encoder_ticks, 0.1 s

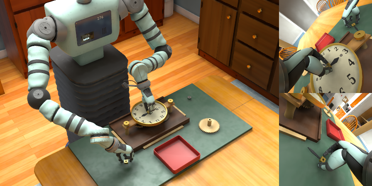R joints 53 41 -68 67 102 -41 -27, 542 -152 27, 0 0 -100, 50 86 0, 14, tips 12 21 105, 13 58 106, 6 36 59. L joints 29 24 -49 115 39 -111 95, 415 66 102, 0 0 -100, -100 1 0, 4, tips 13 -28 104, 13 -51 105, 5 -37 57. Torso joints 287. Base. Camera 1453 -682 1264, -64 43 -63, 58 81 -3
2656,2513,1279,2816,3208,1578,1742,14,12,21,105,13,58,106,6,36,59,2379,2319,1496,3359,2490,782,3134,4,13,-28,104,13,-51,105,5,-37,57,287,0,0,2048

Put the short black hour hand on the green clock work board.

2665,2529,1276,2843,3201,1572,1770,14,12,20,105,12,58,106,6,36,61,2379,2314,1505,3370,2502,760,3136,0,15,-44,99,15,-36,100,5,-37,56,287,0,0,2048
